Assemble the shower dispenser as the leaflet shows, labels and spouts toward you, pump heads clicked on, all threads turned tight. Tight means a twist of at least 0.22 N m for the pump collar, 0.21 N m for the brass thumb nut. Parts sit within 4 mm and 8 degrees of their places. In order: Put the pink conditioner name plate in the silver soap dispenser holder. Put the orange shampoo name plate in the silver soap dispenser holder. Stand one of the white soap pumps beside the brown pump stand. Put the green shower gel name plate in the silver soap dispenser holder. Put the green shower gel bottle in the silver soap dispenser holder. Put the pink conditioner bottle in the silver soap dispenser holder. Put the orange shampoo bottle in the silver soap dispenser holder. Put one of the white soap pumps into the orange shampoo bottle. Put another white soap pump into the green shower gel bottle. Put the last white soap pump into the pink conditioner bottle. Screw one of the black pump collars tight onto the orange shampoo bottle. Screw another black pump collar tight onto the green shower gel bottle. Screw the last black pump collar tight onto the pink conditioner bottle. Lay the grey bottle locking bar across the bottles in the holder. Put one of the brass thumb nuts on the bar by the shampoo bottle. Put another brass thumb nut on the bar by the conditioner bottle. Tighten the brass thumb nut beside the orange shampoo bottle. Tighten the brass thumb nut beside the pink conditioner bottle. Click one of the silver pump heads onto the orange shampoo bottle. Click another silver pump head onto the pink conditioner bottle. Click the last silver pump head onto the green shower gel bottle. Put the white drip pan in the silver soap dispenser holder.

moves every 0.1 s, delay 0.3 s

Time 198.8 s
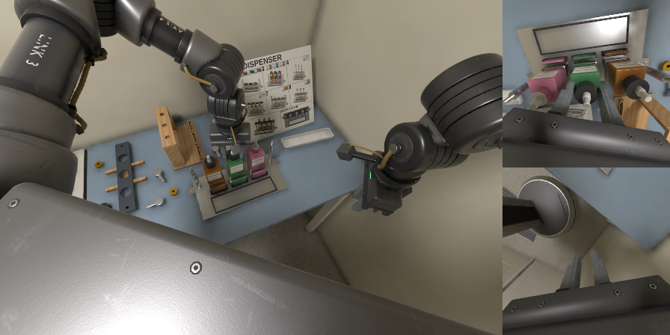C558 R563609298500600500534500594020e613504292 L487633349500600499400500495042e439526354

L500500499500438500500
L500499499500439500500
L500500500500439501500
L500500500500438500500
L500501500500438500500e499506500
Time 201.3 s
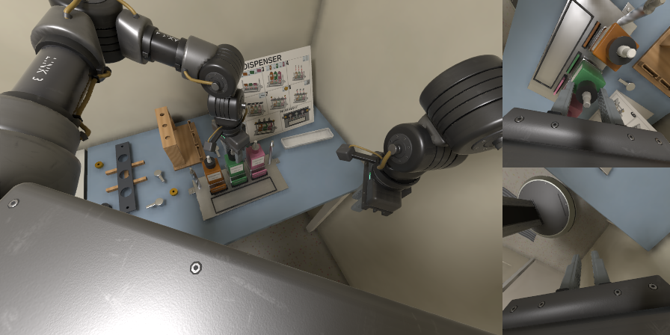C558 R563610298500600500534500594020e613505293 L487633349500600500424500565042e433539356

hold
L500499500500501500460
L500499500500501500460
L500500500500500500460
L500500500500500500466
L500500500500504500500
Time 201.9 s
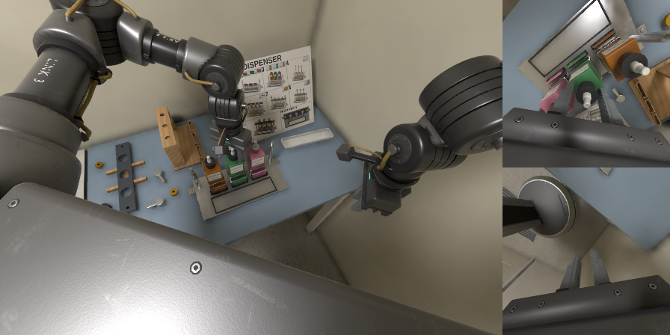C558 R563610298500600500534500594020e613505293 L487633349500600500412500547042e432540356

L500500500500524500500
L500500499500546500500
L500500499500557500500e503491500
L500500499500560500500
L500500499500560500500
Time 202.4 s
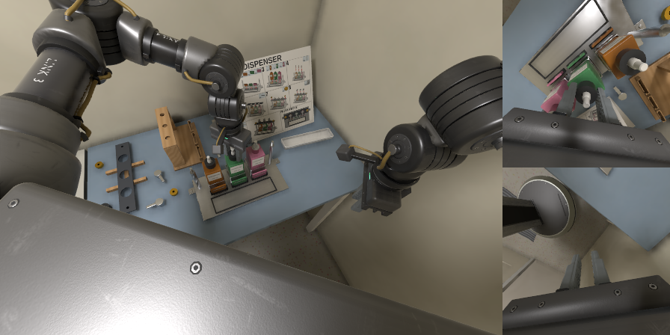C558 R563610298500600500534500594020e613505292 L487633349500600500419500558033e432540356

L500500500500560500500
L500500500500560500500e505492499
L500500500500560500500
L500500499500560500500
L500500499500560500500
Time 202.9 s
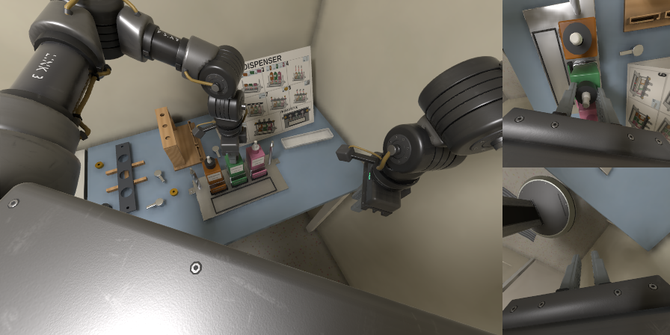C558 R563610298500600500534500594020e613505293 L487634349500600500511500599033e434537356

L500500499500560499500e502492499
L500500500499561499500
L501500499499560500500
L501500499500560500500e505492499
L501499499500561500500
